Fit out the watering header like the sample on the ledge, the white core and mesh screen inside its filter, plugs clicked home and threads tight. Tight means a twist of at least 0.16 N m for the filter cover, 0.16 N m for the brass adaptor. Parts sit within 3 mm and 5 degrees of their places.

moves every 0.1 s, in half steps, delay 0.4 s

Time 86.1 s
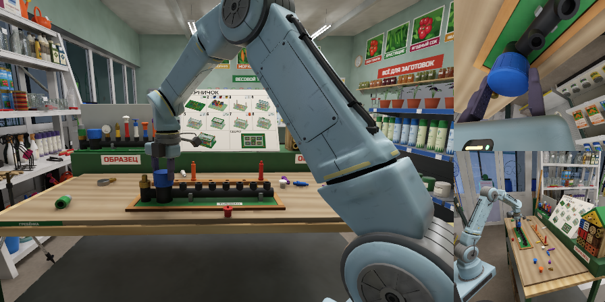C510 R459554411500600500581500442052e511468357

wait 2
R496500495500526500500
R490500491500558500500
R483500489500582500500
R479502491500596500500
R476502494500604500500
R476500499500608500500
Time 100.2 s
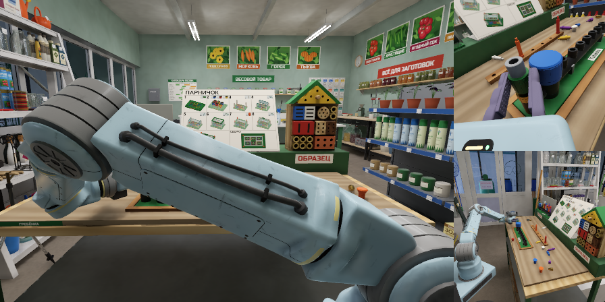C510 R444550413568496573573499432026e458511323

hold
R500526500
R500522500
R500516500
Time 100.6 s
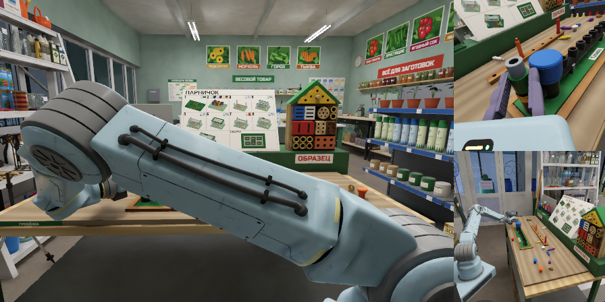C510 R444550413568495573573501432026e457512323

R500512500
R502510499
hold
hold
R499516498
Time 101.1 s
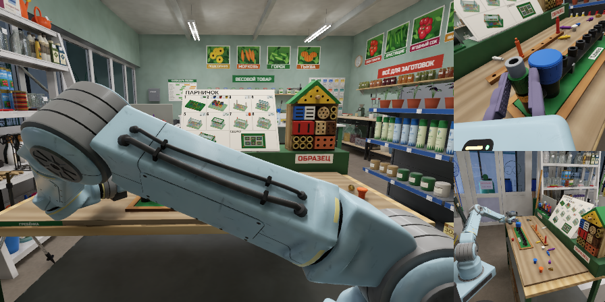C510 R444550413568495573573500432026e457512323

R499522498
R499528498
R499530498
R499532498
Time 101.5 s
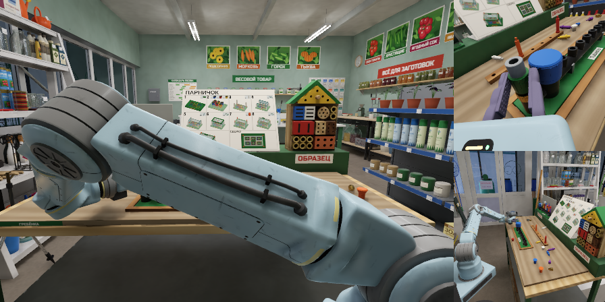C510 R444550413568496573573500432026e457512323

R500530500
R500520500
R501502497
R501500497
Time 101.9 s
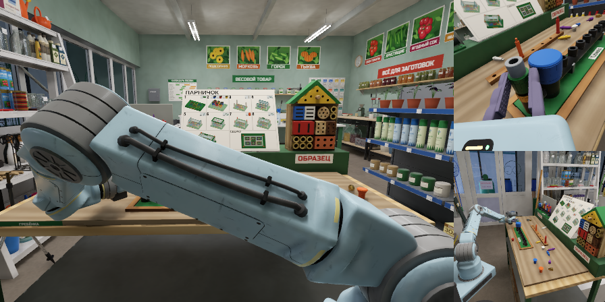C510 R444551413568495573573501432026e457513324

hold
hold
R500500500500500500500
hold
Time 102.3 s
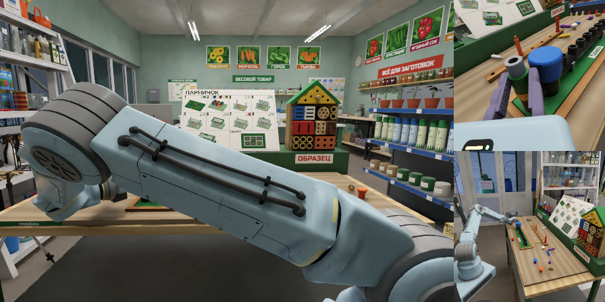C510 R444552413568496573573499432026e457513323

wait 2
R502500499500500500510
R501502497500502500508
R503502497
R500500494
R486494480
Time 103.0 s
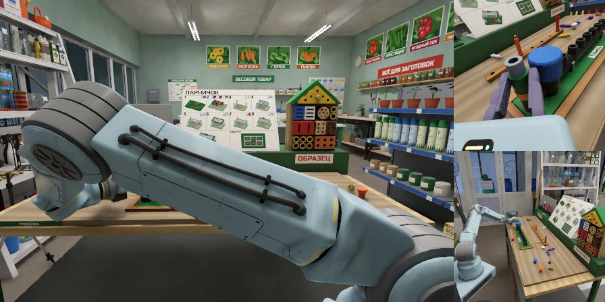C510 R444552413568497573573499432026e457512324

R467490466503500503500
R465490464514500525500
R473488470525500546500
R488484479528504556500
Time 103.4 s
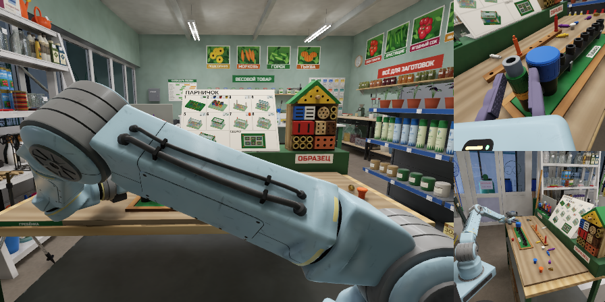C510 R444552413569497572572499431034e457512323

R497484486530506559500
R507484495530510559500
R513484499530512559488
R519488505530514559500
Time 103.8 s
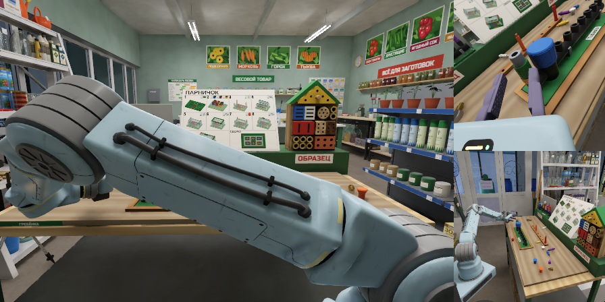C510 R438549405569504572570524432034e457511319

R524488508529516557500
R528488511529520557500
R531490514529522557500
R534492517528524556500
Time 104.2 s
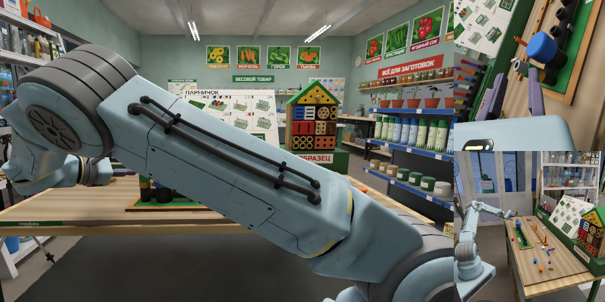C510 R439545404569521570544565438029e461503319

R535494518527526554500
R538494520527530554500
R540496519525532553500
R543496522524534551500
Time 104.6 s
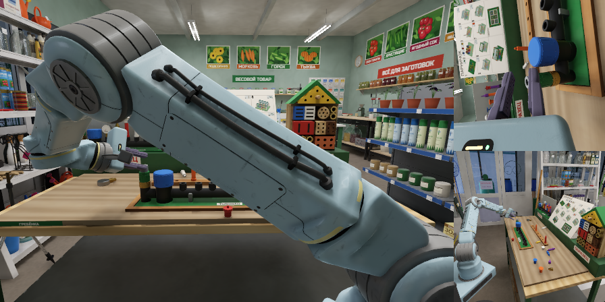C510 R445543406567535566506586449022e467494321

R544498524525536548500
R543500522525536548500
R545500523523540549500
R549498526521542548500
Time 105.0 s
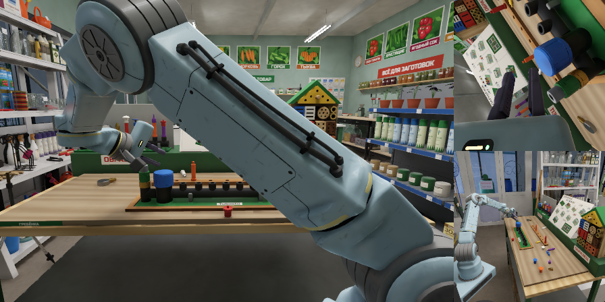C510 R454542411563551559455585474022e474486325

R547502527519542544500
R548504524519546542500
R549502526519548542500
R550504528518550540500
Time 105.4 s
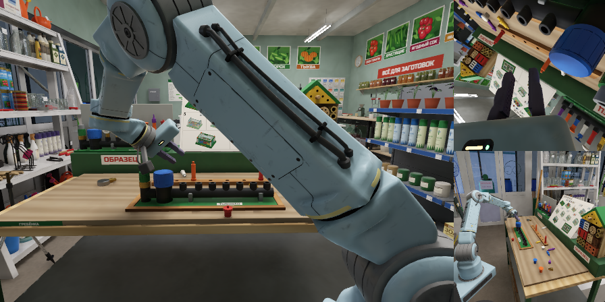C510 R464541417557564551423564506022e480479329

R550506528517550538500
R550506528514552535500
R550508528514554535500
R550508528513554534500
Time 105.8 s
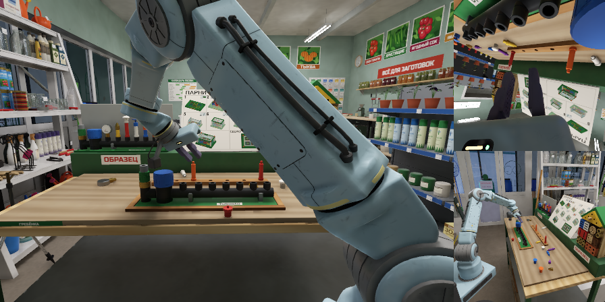C510 R473542422552574543415537537022e486475334

R551508525510554531500
R551510527509556529500
R550512528508558527500
R548512529506560528500
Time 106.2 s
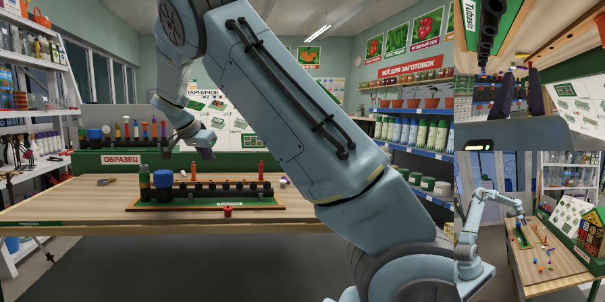C510 R486544429543584532435505576022e491473340

R548514529506560526500
R549514526504560522500
R548516524502562521500
R546518525500560517500
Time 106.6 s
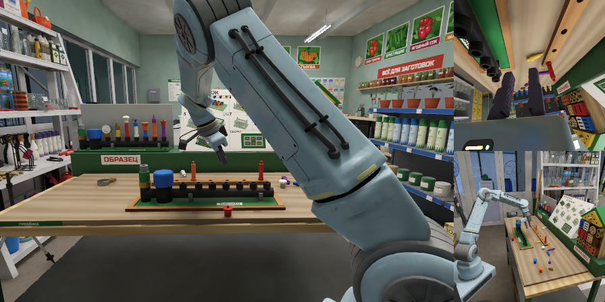C510 R497546435535592520475489596022e494474348

R544520526500562515500
R544522524498564516500
R543524522497562514500
R540526519495562510500
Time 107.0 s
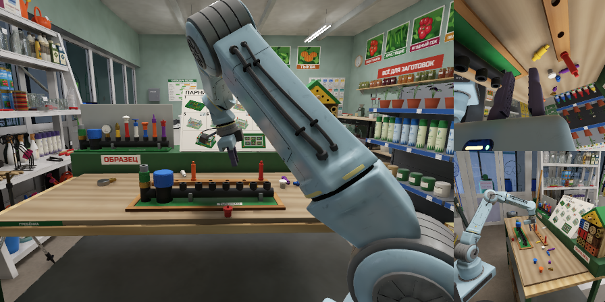C510 R507550442525596508523486596022e497477358

R536532516492564507500
R528536512491556506500
R522536506493546505500
R513532501496530501500
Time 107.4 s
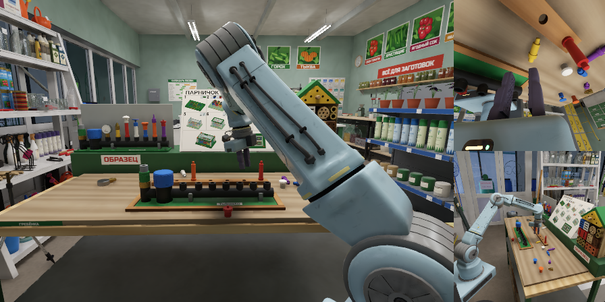C510 R517555447516599495567493574022e499483369

R506528498498516501500
R499516498
R500504500500502500500
hold
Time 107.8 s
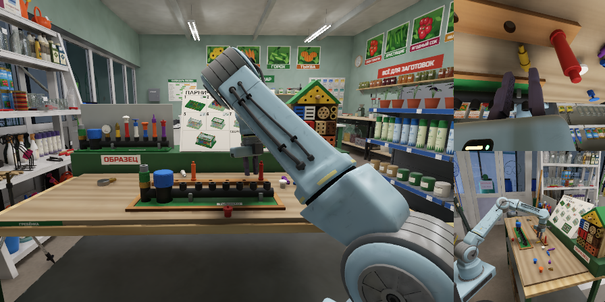C510 R523562449508599485591499542022e501491379

hold
hold
R501512497500498500500
R500524496
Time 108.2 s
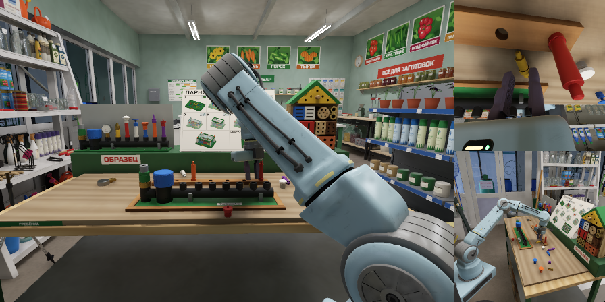C510 R523565449507598484593500537022e500493380

R500526496
R500518496
R497510497
R492504497
R490500497
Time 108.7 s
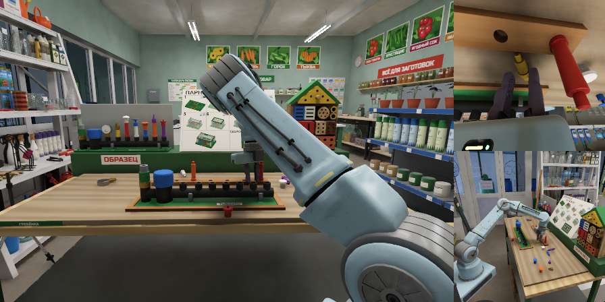C510 R523568448507598484593500538022e500494381

R490500497
R492500497
R494500496
hold
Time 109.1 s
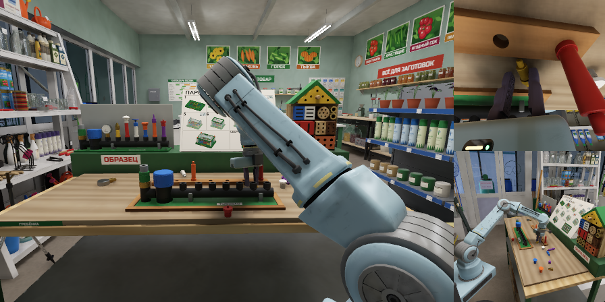C510 R522570448507598484592500538022e498495380

hold
hold
hold
hold
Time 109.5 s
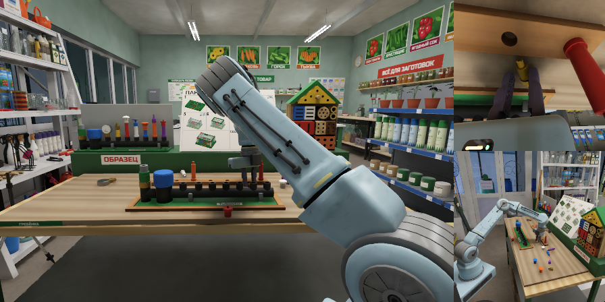C510 R521570447507598484592500538022e497494379

hold
R503508501498498501500
R503514503
R501510502
R496502500
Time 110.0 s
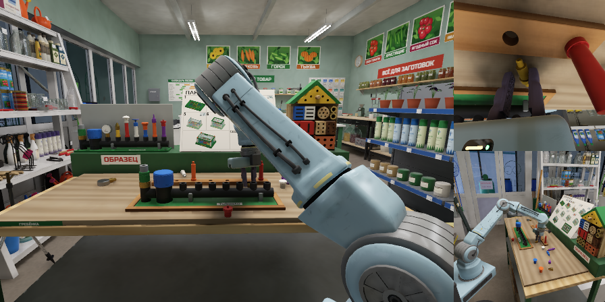C510 R520570447507598484592500538022e497494379

hold
hold
R500500500500500500484
hold
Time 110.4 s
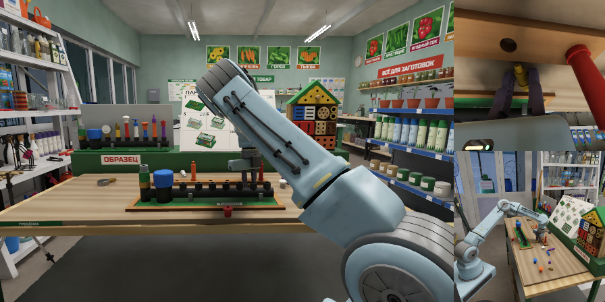C510 R521572447507598483592500539022e498496381

hold
hold
hold
hold
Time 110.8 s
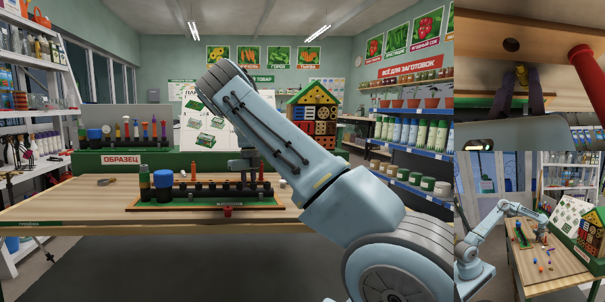C510 R520572447507598483592500539021e497496380

hold
hold
R499490498497492503500
R496482495491482510500
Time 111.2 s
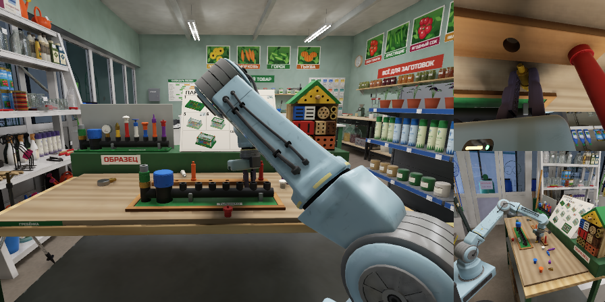C510 R520572447507598483592500539013e497496380

R490478491484470519500
R482480486477458528500
R476478482476454533500
R470478479477454535500
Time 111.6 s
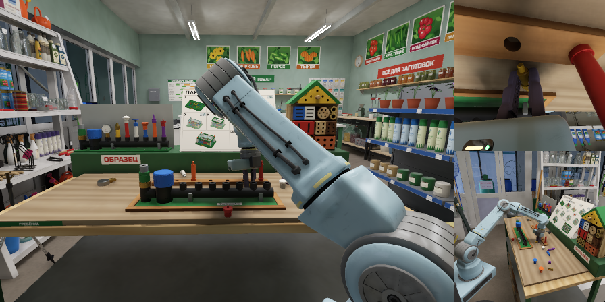C510 R520572447506598482591501541013e498495380

R465476475478454537500
R464478473481456540500
R464476473482458541500
R462476474483460543500
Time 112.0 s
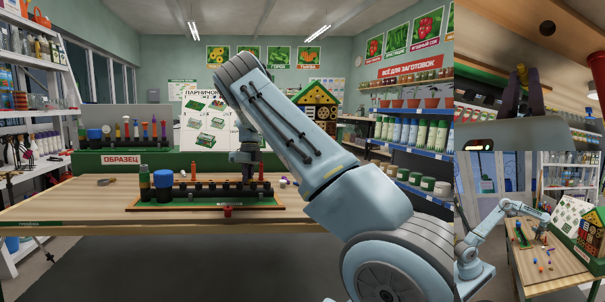C510 R517567444495595468573525563013e507491384

R459478473486462546500
R459476471487462548500
R458474469487464550500
R459476471490466551500
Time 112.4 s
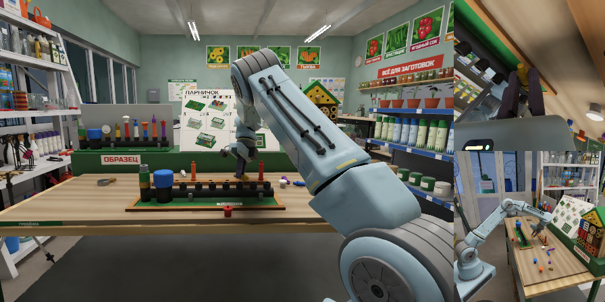C510 R509561438483585450537553576013e516489387

R456476470491468553500
R457478472491472555500
R459480471494474556500
R459480471495476558500
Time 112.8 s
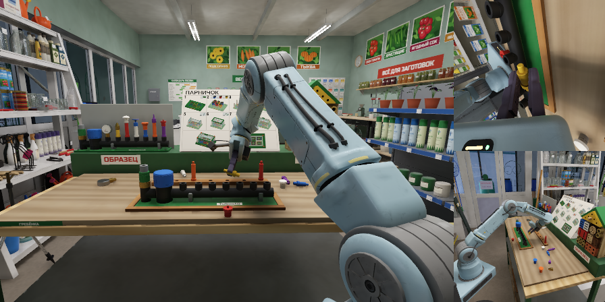C510 R500556431471570435493567574013e523489390

R459482471495478558500
R460484475495482560500
R463486476497486559500
R465490477497488559500
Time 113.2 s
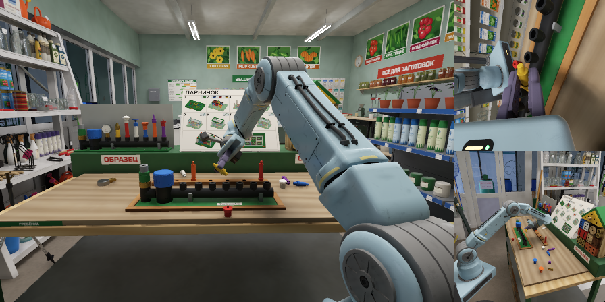C510 R491551425462551423450559564013e529490392

R470496479498490555500
R479502485499494546500
R488510492499498530500
R495514498500500517500
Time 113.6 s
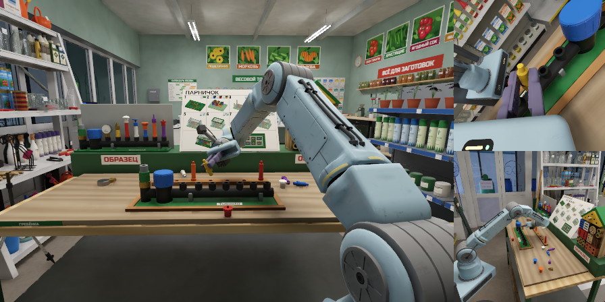C510 R482547419455529415421531552013e534493396

hold
hold
R500500500500500500500
hold
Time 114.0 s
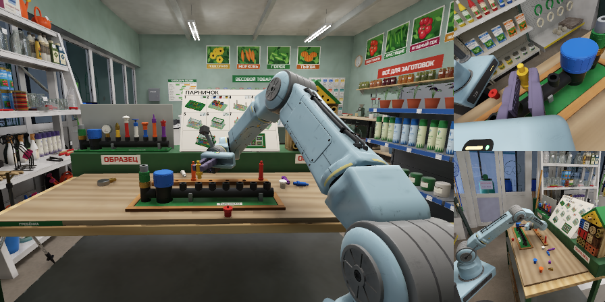C510 R477548415453512413412503548013e537498400

hold
R498504501498500501500
R498506501497498503500
R498508501
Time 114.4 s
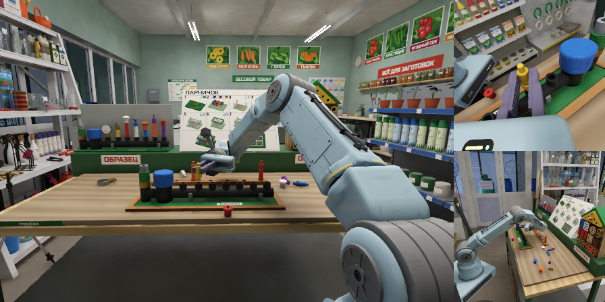C510 R477549415452510413412500548013e537499401

R501510502
R502512499
R502514499
R500516500
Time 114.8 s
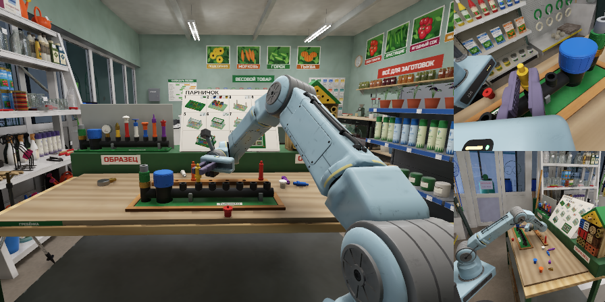C510 R477549415453509412412499547013e537501401

R498512501
R500512500
R499514498
R499516498
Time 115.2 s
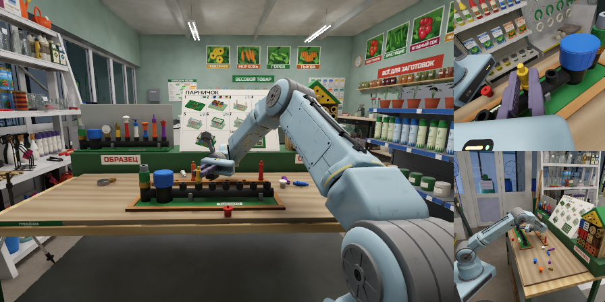C510 R477551415453508412412499547013e537502402

hold
hold
R498510501
R498504501
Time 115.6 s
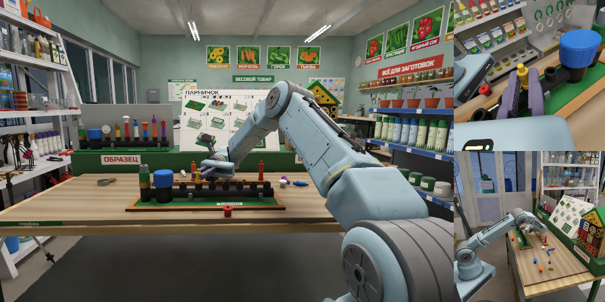C510 R477553415453507412412499547013e537503403

R498502501
hold
hold
R500500500
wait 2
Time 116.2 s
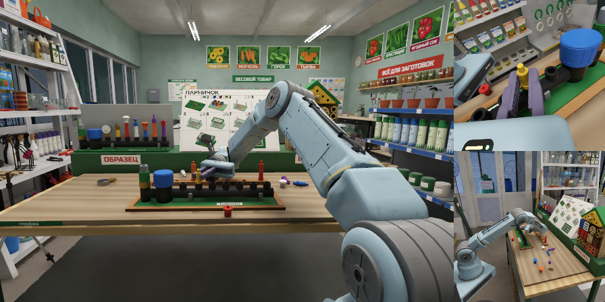C510 R477553415453508412412499547013e537503403

hold
R498500501500500500510
R496502501500500500507
R496502501
R498500505
R508492520
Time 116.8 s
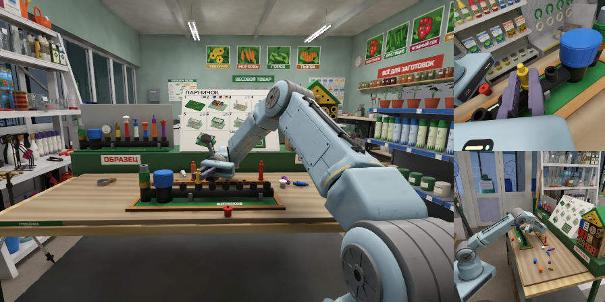C510 R477553415453509412412499547013e537503403

R525486535506500498500
R551488538523500489500
R575492533540500480505
R594494526543498479500
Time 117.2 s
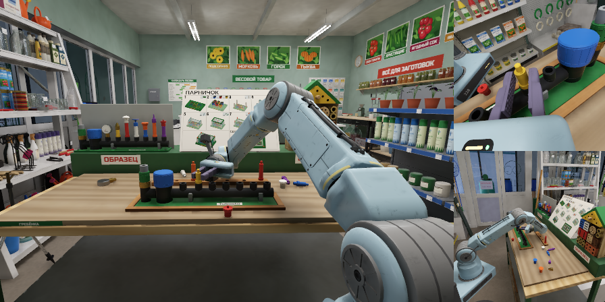C510 R476553416453509412412499547020e537504403

R605500521541498480500
R611502521540500480500
R612504518538500481500
R616506517536498482500
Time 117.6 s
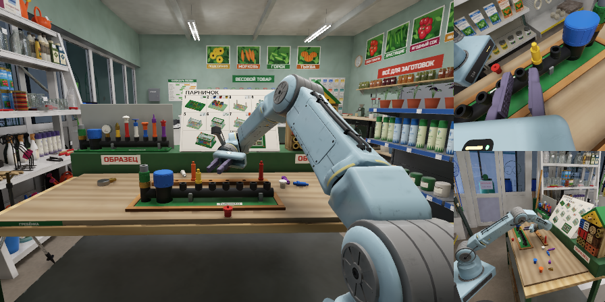C510 R489551424455531416412498547025e542500401

R615508515534498482500
R615510515534498482500
R614510516534498482500
R616510517532498483500
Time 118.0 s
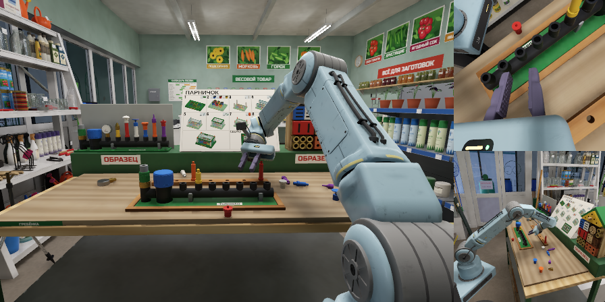C510 R513551429462560430411496545025e551488394

R618512516532498483500
R614512516532498483500
R615514515534498482500
R616516517534498482500
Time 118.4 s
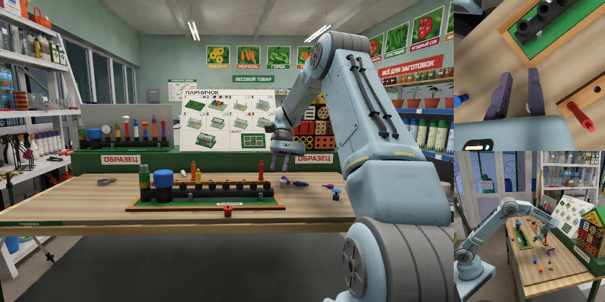C510 R539553433471580448410496543025e558480386

R614516516533500481500
R616518517533500481500e535488474
R610520517534498482500
R596526516534498482500
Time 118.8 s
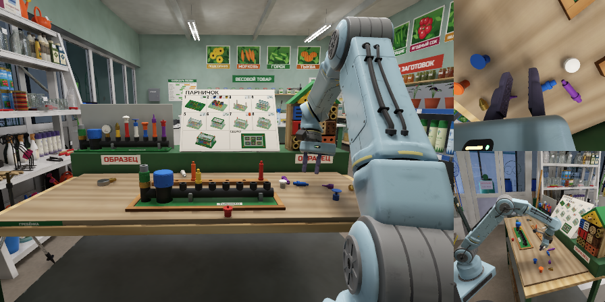C510 R562556437481592466409496541025e565474380

R576526513529498482500
R547526510519500488500
R520524507510500494500
R506516504
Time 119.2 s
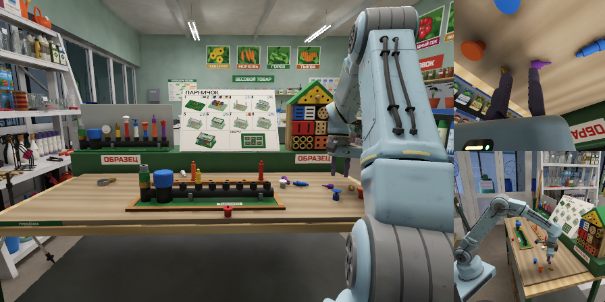C510 R590561441496600494408498539025e572472374

R501506502502500499500
hold
hold
R501508497502498499500
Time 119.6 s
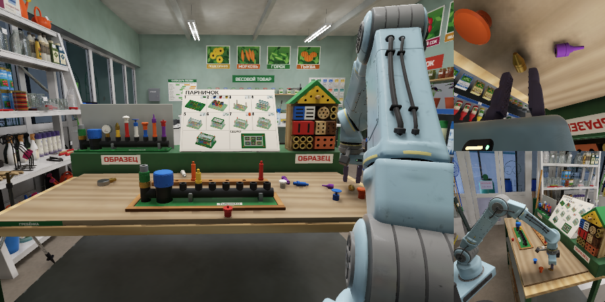C510 R599566443503600507408500538025e575472373

R503518497502496499500
R501524497
R500524500
R501518502
